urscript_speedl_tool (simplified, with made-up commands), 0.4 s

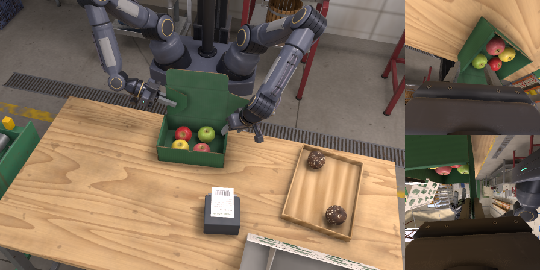R -88 1080 1055, 93 33 -18, 18 2 98, 8. L 132 1107 941, -35 89 29, -90 -24 -37, 56. Base. Camera 1246, 2 77 64, 100 -2 0

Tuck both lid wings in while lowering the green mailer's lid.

right: speedl(in_tool([-0.001, 0.001, -0.001, 0.00, 0.00, 0.00]), a=5)
right: rq_move(239)
left: speedl(in_tool([0.010, -0.182, -0.071, -0.66, -0.64, -0.90]), a=5)
left: rq_move(134)
set_base([0.000, 0.000, 0.000])
